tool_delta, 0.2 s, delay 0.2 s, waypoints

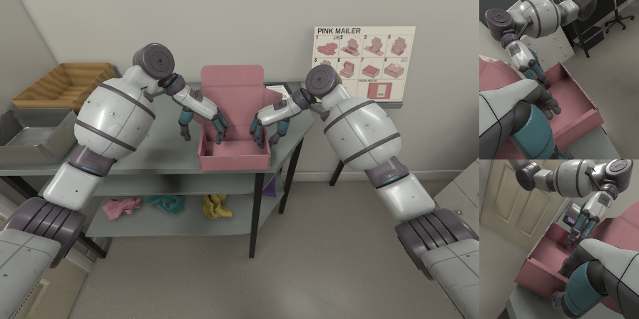R 86 486 550, -13 99 2, -99 -13 2, 5, tips 22 44 152, 29 68 154, 6 70 153. L -119 454 543, -8 100 3, -100 -8 -1, 78, tips 21 -10 153, 30 -109 154, 6 -108 155. Base. Head 0 46. Camera 527, 0 72 70, 100 0 0

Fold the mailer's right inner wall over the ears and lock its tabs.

R495500503500500500495t501508497i500490496m500497498 L505481461499500500485t500493500i500508500m500508500 B500499500 E500499
